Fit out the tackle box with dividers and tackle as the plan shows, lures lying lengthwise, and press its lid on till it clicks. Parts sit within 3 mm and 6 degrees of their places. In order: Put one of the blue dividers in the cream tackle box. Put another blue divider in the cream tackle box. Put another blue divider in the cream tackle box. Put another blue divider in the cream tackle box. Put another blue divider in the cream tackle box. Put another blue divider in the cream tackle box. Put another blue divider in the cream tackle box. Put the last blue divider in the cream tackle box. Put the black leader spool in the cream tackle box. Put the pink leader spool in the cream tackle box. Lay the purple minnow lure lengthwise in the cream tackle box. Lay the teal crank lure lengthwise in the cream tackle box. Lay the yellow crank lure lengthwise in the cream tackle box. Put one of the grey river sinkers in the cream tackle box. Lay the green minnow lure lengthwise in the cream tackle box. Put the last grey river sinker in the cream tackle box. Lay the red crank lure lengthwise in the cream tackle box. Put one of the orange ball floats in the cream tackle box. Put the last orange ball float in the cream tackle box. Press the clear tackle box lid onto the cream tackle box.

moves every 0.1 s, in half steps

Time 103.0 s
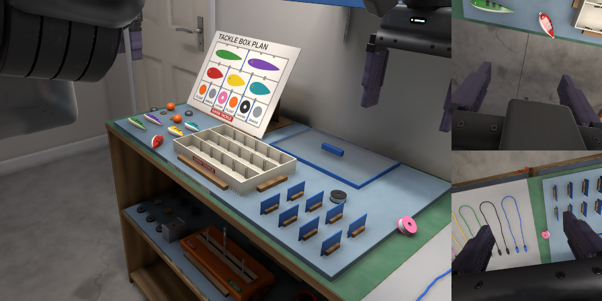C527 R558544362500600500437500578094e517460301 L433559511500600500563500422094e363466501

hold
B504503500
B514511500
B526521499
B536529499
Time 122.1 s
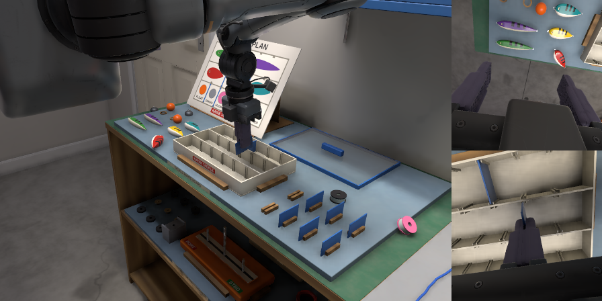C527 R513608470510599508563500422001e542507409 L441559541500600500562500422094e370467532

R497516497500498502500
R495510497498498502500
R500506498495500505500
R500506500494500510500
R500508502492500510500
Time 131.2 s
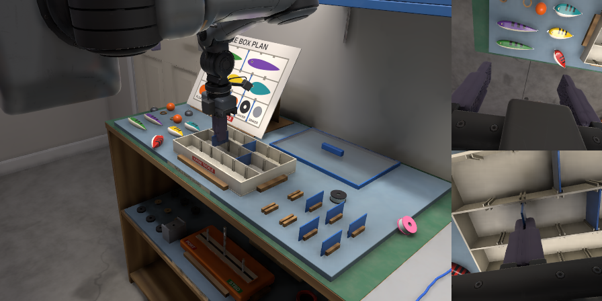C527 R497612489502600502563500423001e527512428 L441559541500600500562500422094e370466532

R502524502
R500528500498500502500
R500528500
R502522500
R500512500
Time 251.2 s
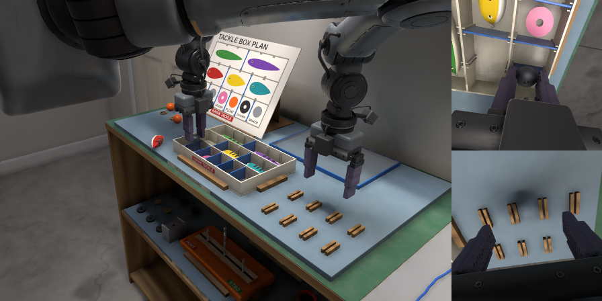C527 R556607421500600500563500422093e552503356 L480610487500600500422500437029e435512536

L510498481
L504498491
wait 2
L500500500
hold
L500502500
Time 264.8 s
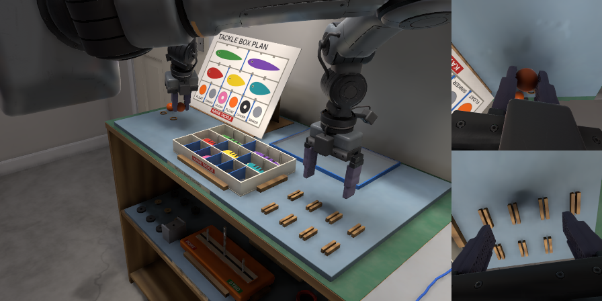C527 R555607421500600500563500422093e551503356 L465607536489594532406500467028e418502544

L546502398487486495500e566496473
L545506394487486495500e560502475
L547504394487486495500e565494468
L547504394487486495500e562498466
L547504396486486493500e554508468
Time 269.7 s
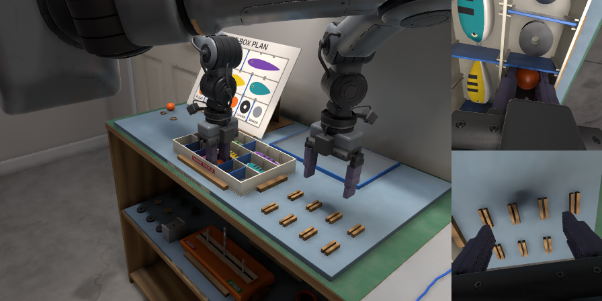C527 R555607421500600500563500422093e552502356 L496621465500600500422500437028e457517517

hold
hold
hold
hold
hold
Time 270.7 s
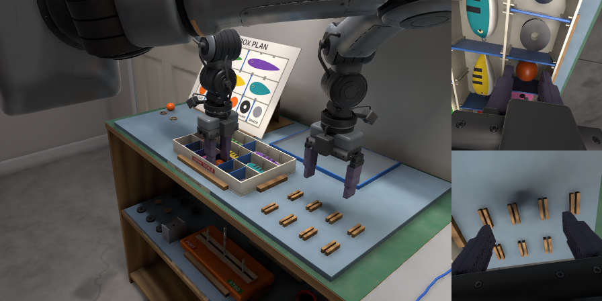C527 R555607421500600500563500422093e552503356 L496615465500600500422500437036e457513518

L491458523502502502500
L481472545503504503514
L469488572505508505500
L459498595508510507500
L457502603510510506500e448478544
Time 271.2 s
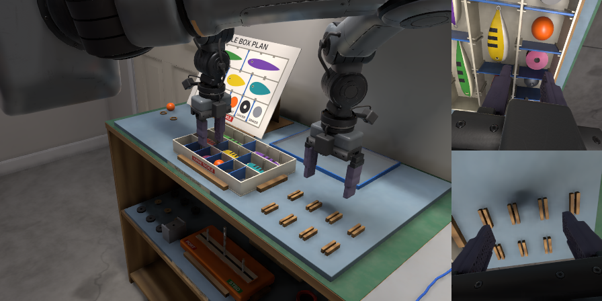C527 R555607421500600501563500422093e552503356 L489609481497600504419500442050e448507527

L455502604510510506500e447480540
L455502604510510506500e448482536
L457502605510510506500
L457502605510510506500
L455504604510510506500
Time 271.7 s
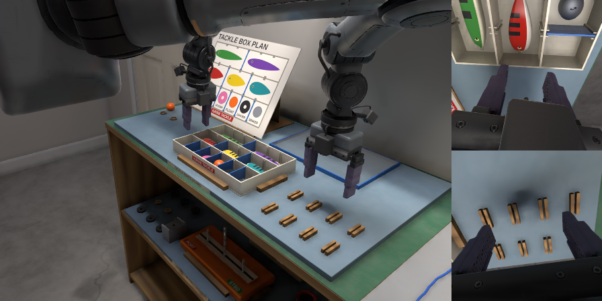C527 R555607421500600501563500422093e552503356 L478609510492599513413500450050e433502537

L455504604510510506500e444486526
L457502605510510506500e449488521
L457500605511510504500e447490520
L455500606511510504500e448492517
L457502603509510504500e445506518
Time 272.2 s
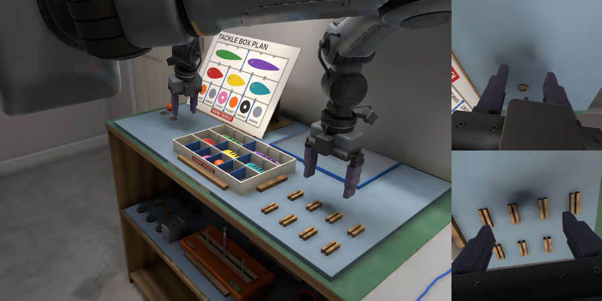C527 R555607421500600501563500422093e551503356 L465610539489597523409500459050e418500543

L459502605511510504500e439518519
L455502606511510504500e444510514
L457502603511510504500e449510511
L460500599511510504500e451522511
L464500590509510504500e451526509
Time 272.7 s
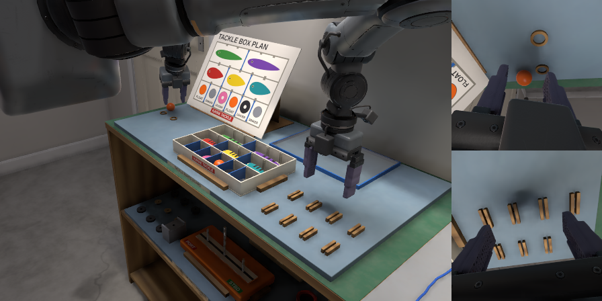C527 R555606421500600501563500422093e552502356 L454610568489594533405500468050e402504547

L472502568507508503500e464522506
L481502543506504501500e476514503
L491500523e486506501
L496500511e498500500
hold
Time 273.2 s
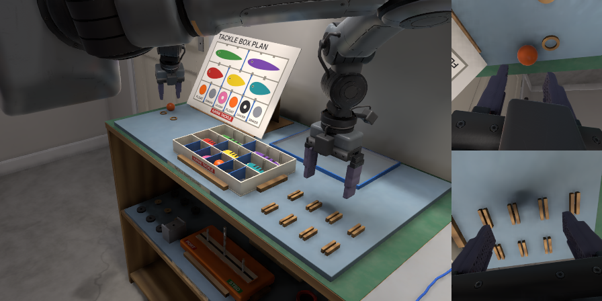C527 R555607421500600500563500422093e552503356 L449611579489592537404500471050e396507548

hold
hold
hold
L502512500
L502524500e502522502
L500534498e500532502
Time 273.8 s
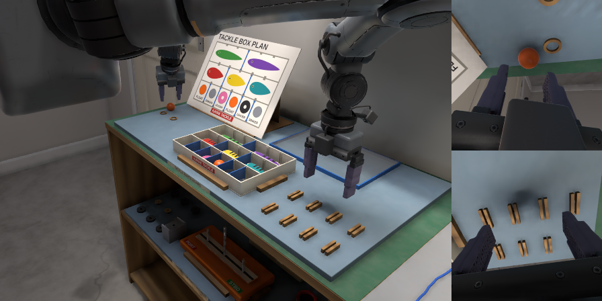C527 R555607421500600500563500422093e552502356 L450613579489592537404500471050e397509548

L500538498
L500534500
L502526500500502500460
L500518500500502500460
L500510500500500500460
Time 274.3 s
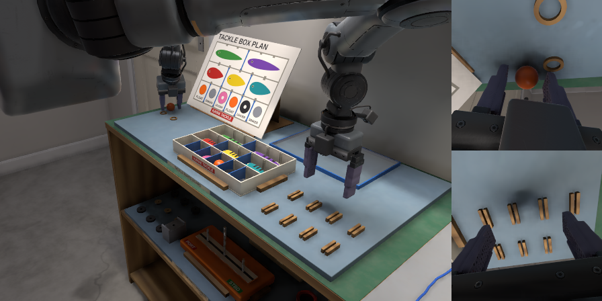C527 R555607421500600500563500422093e551503356 L450621579489592537404500472050e399514548

hold
L500502500500500500461
L500500500
hold
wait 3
L500484500
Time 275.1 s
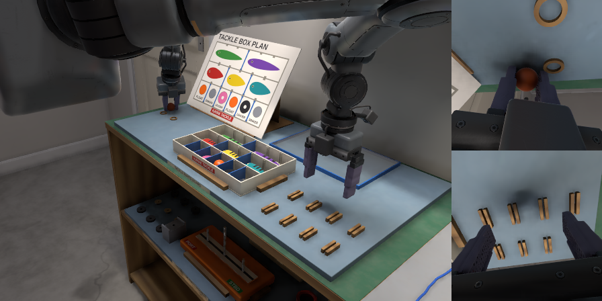C527 R555607421500600500563500422093e551503356 L450622579489592537404500472030e399514548

L500466500
L501444496
L503430485498498498500
L513446454493492497500
L520474424489488498500
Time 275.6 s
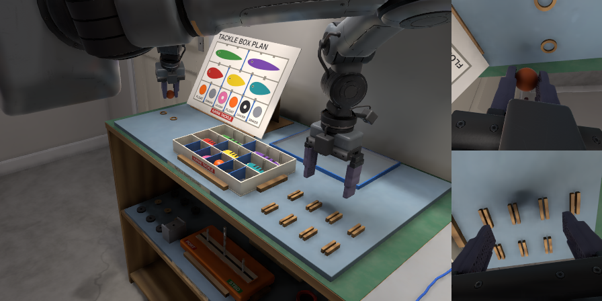C527 R555607421500600501563500422093e552503356 L451608574489593535405501470030e395508548

L528494402487488497500e528492498
L531502395487486497500e538484496
L530504391487486495500e546484494
L530504391487486495500e540496495
L532506391484486493500e540504494
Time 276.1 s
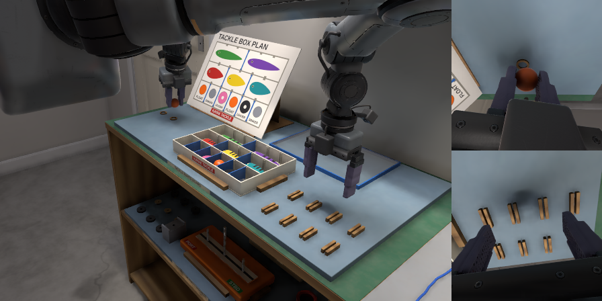C527 R555606421500600500563500422093e552502356 L459607546490597523409500458030e405506547

L532508391484486493500e545498490
L530504393486486493500e548490487
L532502393486486493500e546496488
L530504391486486493500e543510489
L530504393488486492500e543516489
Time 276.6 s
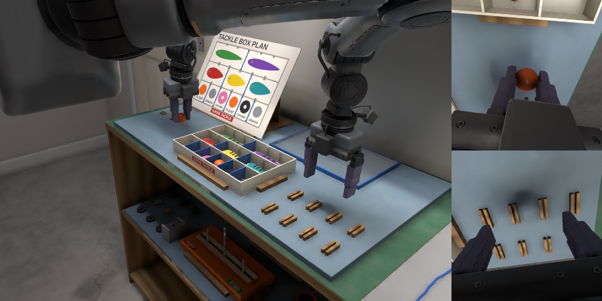C527 R555607421500600500563500422093e552503356 L467609515494599509416500446030e417506544

L530504401488486492500e542514487
L528502412490488492500
L519502437492492493500
L512502461495496497500
L508500478496498499500
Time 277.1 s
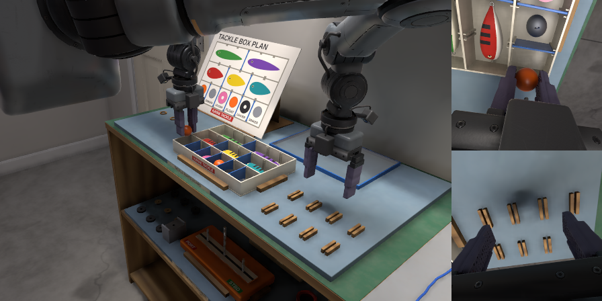C527 R555607421500600500563500422093e552502356 L473610495499600501422500438030e427509541

L504500489498498498500
L499500496
hold
L500500500
hold
L500502500
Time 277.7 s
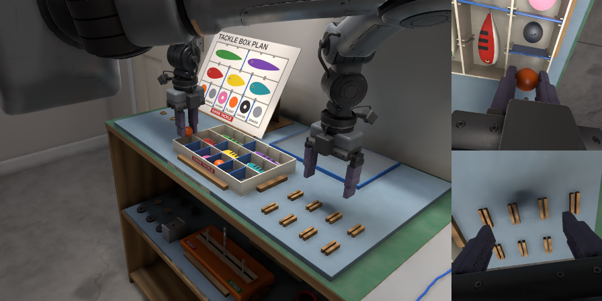C527 R555607421500600500563500422093e552502356 L473610493500600500422500437030e427510541

L500512500
L500524500
L500532500
L500536502
L500534500
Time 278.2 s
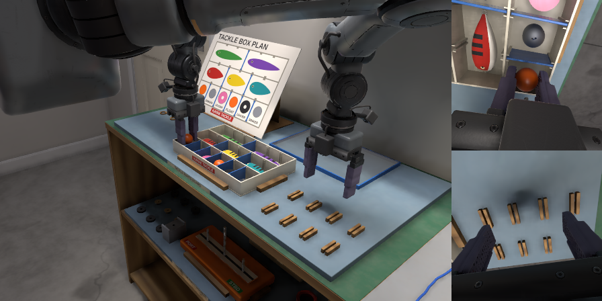C527 R555607421500600500563500422093e552502356 L473616493500600500422500437030e428514540

L500530500500500500510
L500522500500500500507
L500512500
hold
hold
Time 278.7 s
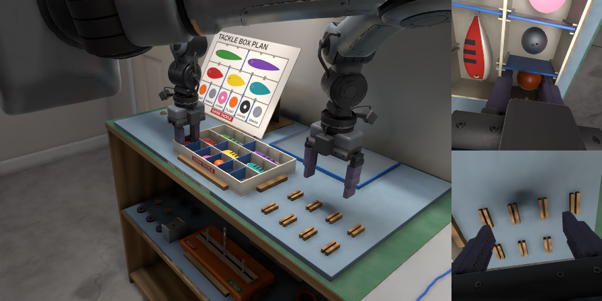C527 R555607421500600500563500422093e552502356 L473621493500600500422500437037e428517540

hold
hold
hold
hold
L503500497
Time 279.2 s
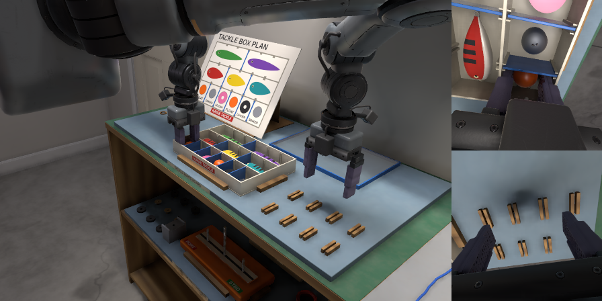C527 R555607421500600500563500422093e552502356 L473621493500600500422500437037e428517540

L505500495500500500463
hold
hold
hold
hold
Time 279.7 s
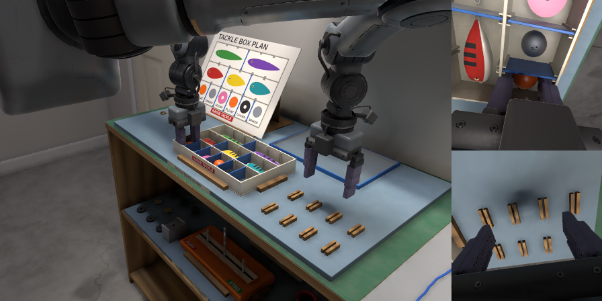C527 R555607421500600500563500422093e552502356 L474621493500600500422500437031e429518539

hold
hold
L497500503
L495500505
L495500507
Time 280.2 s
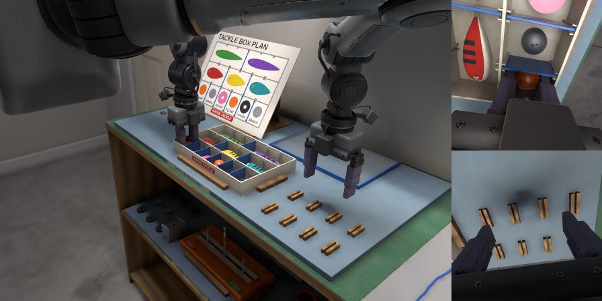C527 R555607421500600500563500422093e552502356 L473621493500600500422500437030e428518540

L495500507
hold
L500500500500500500510
L502500500500500500507
L500500500
hold
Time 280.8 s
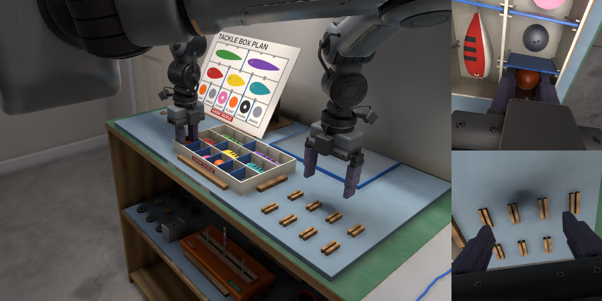C527 R555607421500600500563500422093e552502356 L473621494500600500422500437033e427517540

hold
hold
hold
hold
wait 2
R504502511502500498500 L500488500e502488500
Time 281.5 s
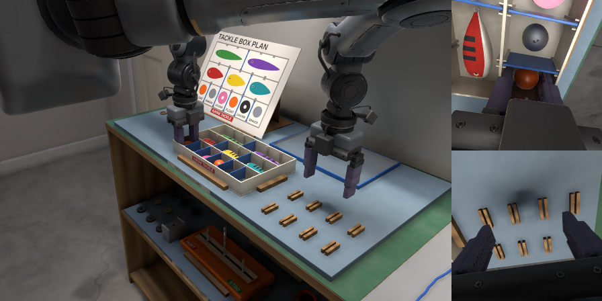C527 R556607421500600501563500422093e552502356 L473621494500600500422500437037e427518540

R508502527503500493500 L500474500e498478502
R515504550508500490500 L500462502e495476503
R523506569513500485500 L498456502e491472506
R529508586514500481500 L491458514
R532510600518500478500 L480460529
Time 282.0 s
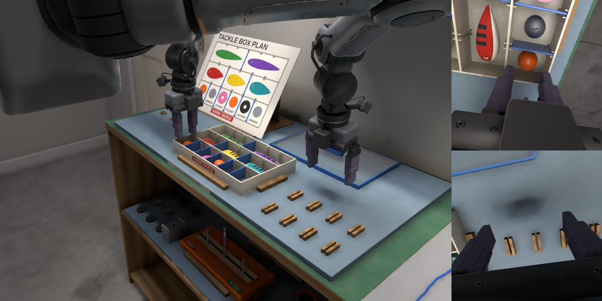C527 R561608436512599509563499422093e552504365 L472612495500600500422500437037e425511542

R533510605520500477500 L464468553
R535508603518500478500 L452478570500500500503
R535508603518500478500 L446482579
R533508605520500477500e490518566 L446482581e403480517
R533506605520500477500e488520566 L449482575
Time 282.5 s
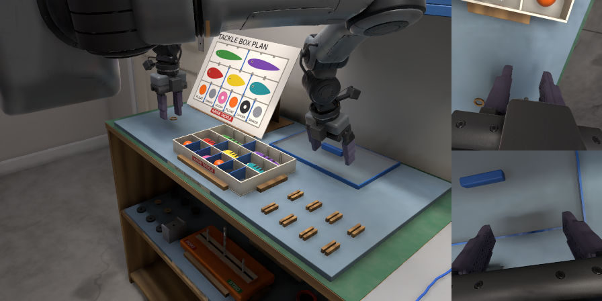C527 R571611468533590527563500422093e551509383 L458604516500600500422500437040e402506548

R534506601518500480500e486522567 L455484565
R530504594515500483500 L467488548
R526500580510500488500 L480492531
R521498559506500490500 L492496518
R514500538505500495500 L496500509
